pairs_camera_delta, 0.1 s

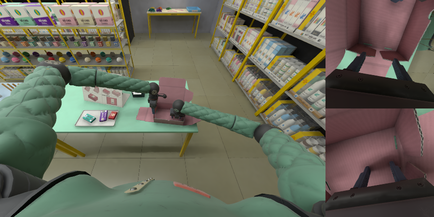R 117 77 945, 3 46 89, 99 10 -8, 56. L -69 3 910, -1 67 74, -13 73 -67, 76. Base. Head 6 50. Camera 793, 0 -64 -77

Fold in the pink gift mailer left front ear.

R: position x=-1 y=+6 z=+5 rotation rx=-0.2 ry=+0.0 rz=+0.0 grip=+1 | L: position x=+15 y=+4 z=+7 rotation rx=+2.3 ry=+0.3 rz=-0.2 grip=-3 | base forward=+0 left=+0 turn_left=+0.0
